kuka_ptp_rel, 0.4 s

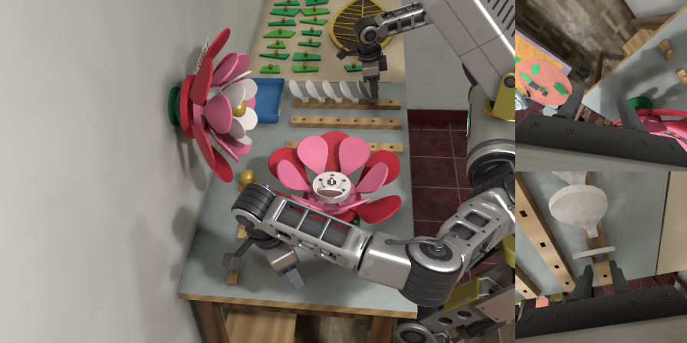R joints 112 78 -118 106 96 -91 20, 359 -399 59, -15 -2 -99, 13 -99 0, 30. L joints 131 62 -124 79 -62 106 52, 415 407 212, -19 -14 -97, 61 -79 0, 60. Torso joints 308. Base. Camera 209 1012 1086, 27 -67 -69, -95 -28 -10

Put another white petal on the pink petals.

R: PTP_REL {A1 2.00, A2 -0.39, A3 -3.22, A4 -0.08, A5 0.20, A6 1.37, A7 -0.10}
L: PTP_REL {A1 0.03, A2 -0.04, A3 0.01, A4 -0.04, A5 0.02, A6 0.05, A7 0.01}
